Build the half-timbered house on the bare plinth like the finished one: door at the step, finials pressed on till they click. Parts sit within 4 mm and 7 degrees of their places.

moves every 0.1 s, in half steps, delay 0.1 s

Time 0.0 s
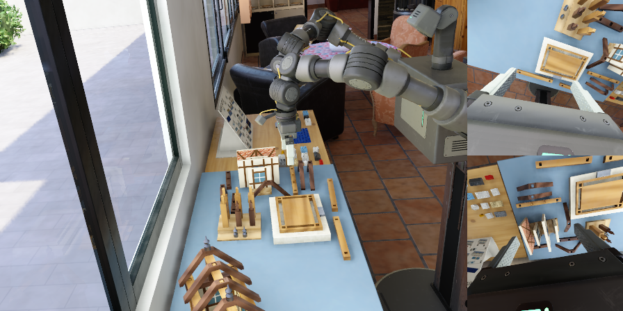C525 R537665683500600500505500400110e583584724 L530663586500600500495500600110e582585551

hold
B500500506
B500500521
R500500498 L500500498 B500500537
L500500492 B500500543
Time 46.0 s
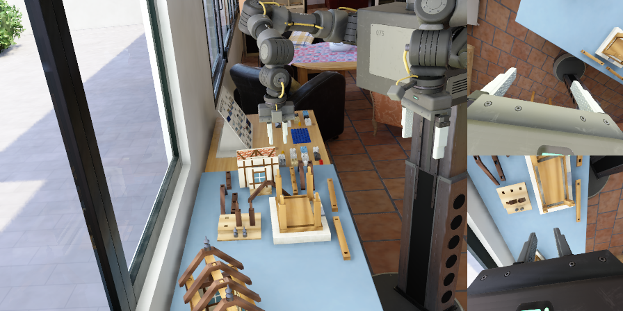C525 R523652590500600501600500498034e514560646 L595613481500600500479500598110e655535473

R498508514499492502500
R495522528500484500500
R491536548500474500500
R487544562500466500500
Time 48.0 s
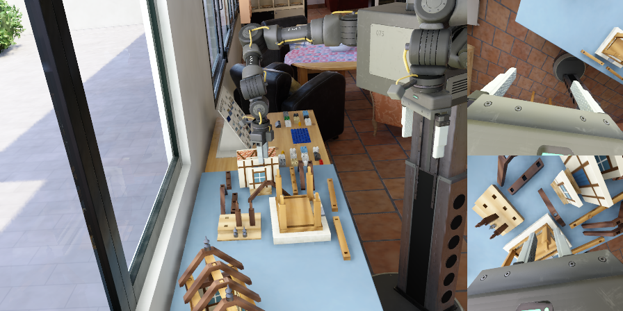C525 R511696651500600500540500592034e513589698 L595613482500600500479500598110e656535473

R487550568499462502500e526534556 L500500500
R488550571500462500500
R488546564500464500500
R490540554499468502500
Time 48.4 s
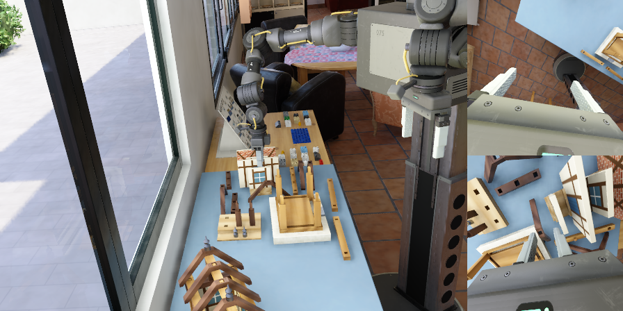C525 R509707665500600500513500599034e517595709 L595613482500600500479500598110e655534473

R493530543499474502500e518520529
R495520528500482500500e516518524
R498512516
R500504506500496500500
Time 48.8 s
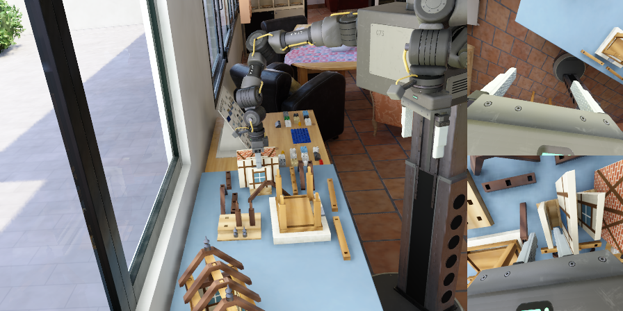C525 R507713673500600500497500600034e521599715 L595613482500600500479500598110e655534473

hold
hold
hold
R500514500
R498528499500502500500
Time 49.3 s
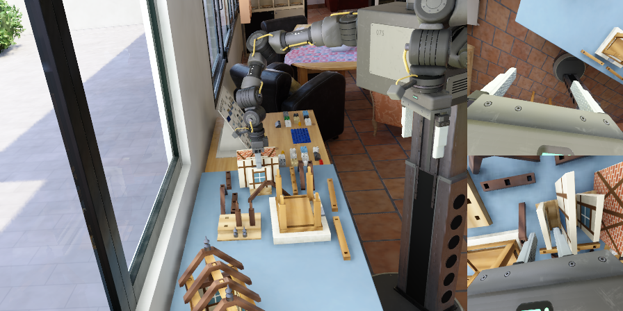C525 R507713674500600500496500600034e521599715 L595613482500600500479500598110e655534473

R498546499
R499552497
R502542501
R500524500
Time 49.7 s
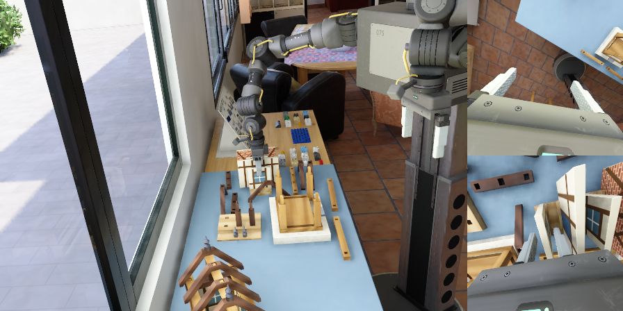C525 R507722673500600500497500600034e521604712 L595613482500600500479500598110e655534473

hold
hold
hold
hold
R500500500500500500466
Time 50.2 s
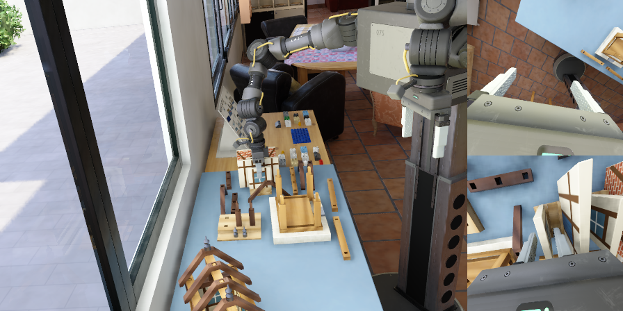C525 R507724673500600500497500600034e521606711 L595613482500600500479500598110e655534473

hold
hold
hold
hold
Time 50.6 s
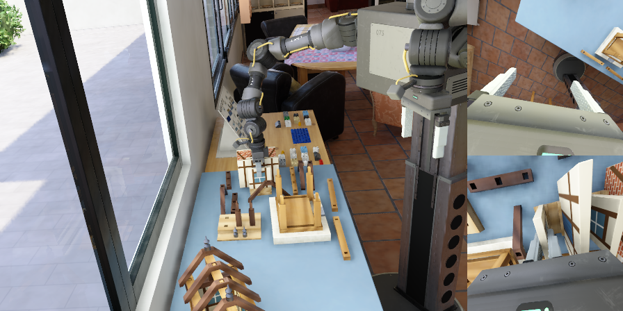C525 R507724673500600500497500600012e521606711 L595613482500600500479500598110e655534473

hold
R500498500
R500486500
R500470500
R500454500
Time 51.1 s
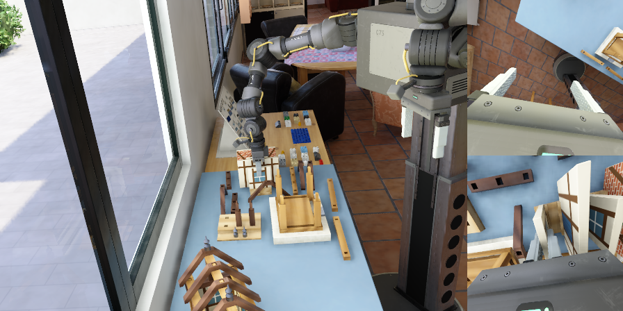C525 R507722673500600500497500600011e521606711 L595613482500600500479500598110e655534473

R503440499
R505422489e498450516
R509406478
R513402462
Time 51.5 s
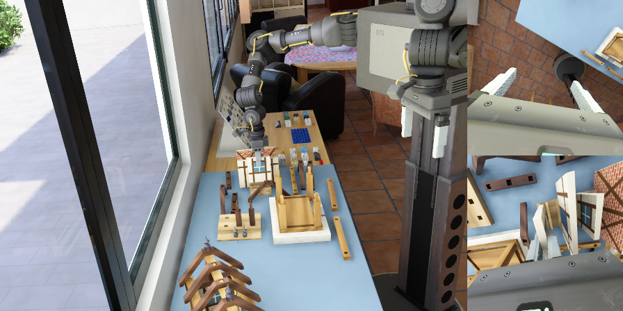C525 R507709672499600499497501600011e521599715 L595613482500600500479500598110e655534473

R519406449
R522410438
R524414432
R527416431501502498500e474454452
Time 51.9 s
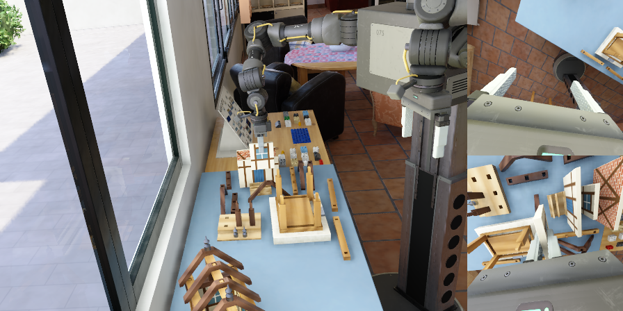C525 R511690662499600499497501600011e519589714 L595613482500600500479500598110e655534473

R527418429
R527424425
R530436417
R536456409500502500500
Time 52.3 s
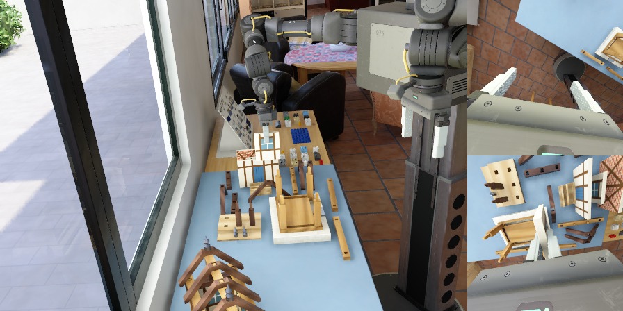C525 R517674647500600500498500600011e514580704 L595613482500600500479500598110e655534473

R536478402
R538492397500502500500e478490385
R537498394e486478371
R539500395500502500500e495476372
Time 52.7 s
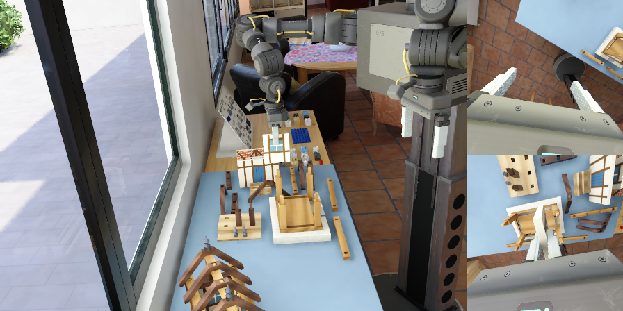C525 R525669627499600500499500600011e509577683 L595613482500600500479500598110e655534473

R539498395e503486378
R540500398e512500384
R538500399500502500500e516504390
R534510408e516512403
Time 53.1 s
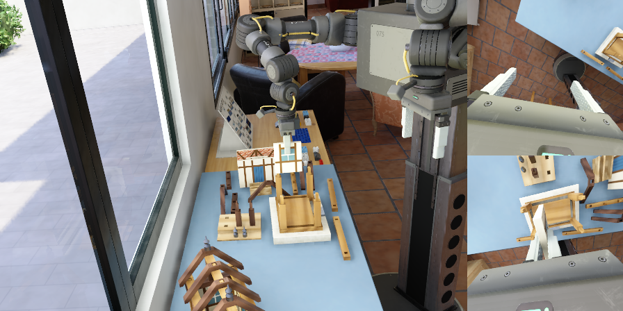C525 R533669606499600500500500600011e510574658 L595613482500600500479500598110e655535473

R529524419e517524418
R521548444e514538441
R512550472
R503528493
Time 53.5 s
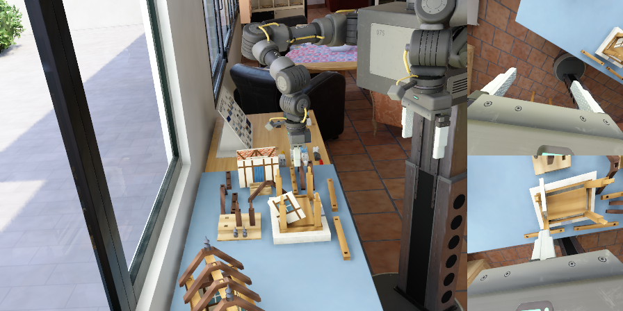C525 R538676591500600501501499600000e514578640 L595613481500600500479500598110e655534473

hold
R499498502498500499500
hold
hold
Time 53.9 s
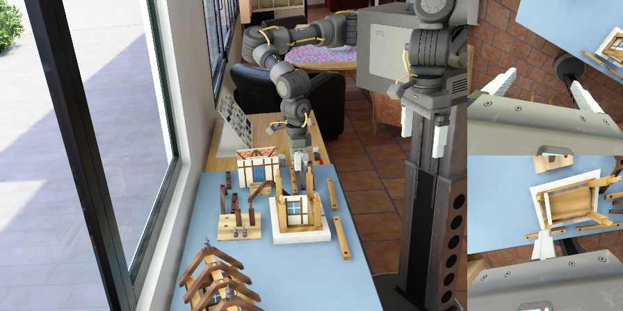C525 R538678591500600500501500600000e514581638 L595613482500600500479500598110e655534473

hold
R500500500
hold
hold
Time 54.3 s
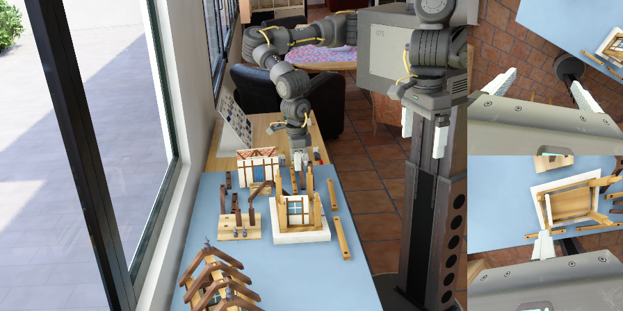C525 R538678590500600500501500600000e514581639 L595613482500600500479500598110e655535473

hold
R497518503500502500534
R493538506
R491562511500504500500
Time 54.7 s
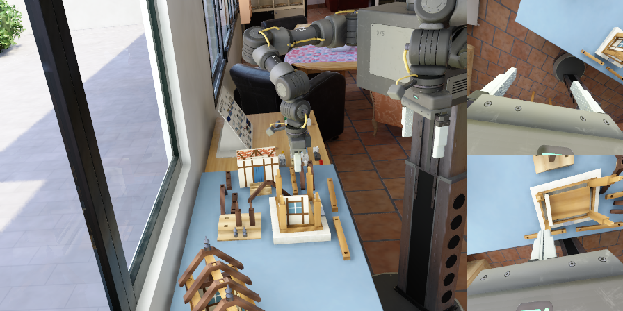C525 R538680591500600500502500600008e514582639 L595613482500600500479500598110e655534473

R488574514500506500500
R488576514500508500500
R488572512500506500500
R492556510500504500500
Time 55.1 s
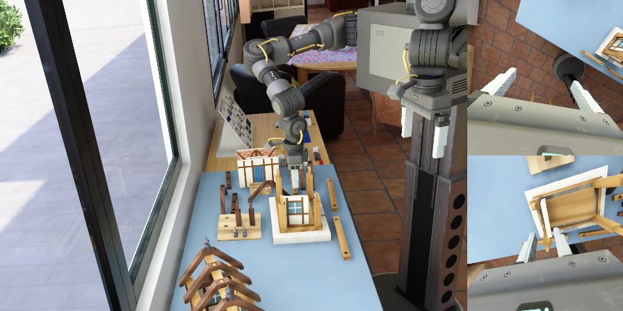C525 R536695593500600500506500600034e514592640 L595613482500600500479500598110e655535473

R495540507
R498520504499502502500
R499510502
hold
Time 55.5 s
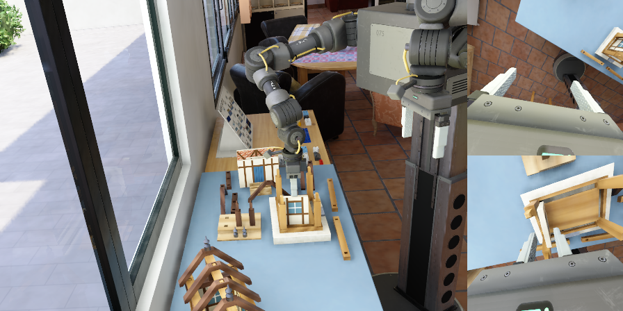C525 R535702594500600500508500600034e515599641 L595613482500600500479500598110e655535473

hold
hold
R500514500498500499500
R499532502e504520500
R499552502e509532495
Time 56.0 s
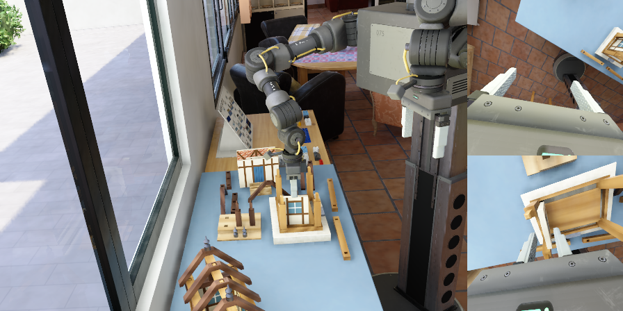C525 R535704594500600500508500600034e515600642 L595613482500600500479500598110e655534473

R500558500e512538492
R502546501
R500526500
hold
